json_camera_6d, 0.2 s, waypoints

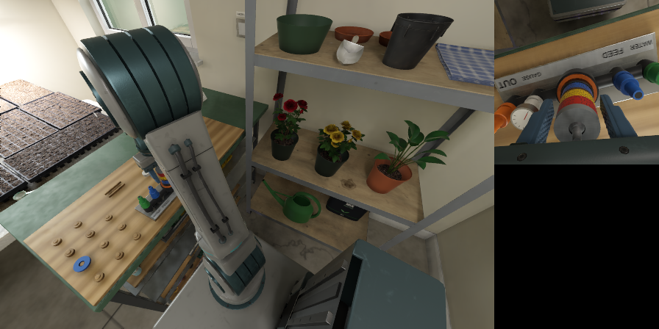R -296 34 668, 1 66 75, -63 59 -52, 56. Base. Camera 1459, 0 -67 -75
{"arm": {"position": [-0.296, 0.034, 0.668], "rotation": [0.780, 0.464, -0.419, -0.625, 0.585, -0.516], "gripper": 0.056}, "base": [0.000, 0.000, 0.000]}

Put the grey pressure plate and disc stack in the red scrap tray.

{"arm": {"position": [-0.297, 0.034, 0.669], "rotation": [0.790, 0.455, -0.412, -0.614, 0.592, -0.523], "gripper": 0.001}, "base": [0.000, 0.000, 0.000]}
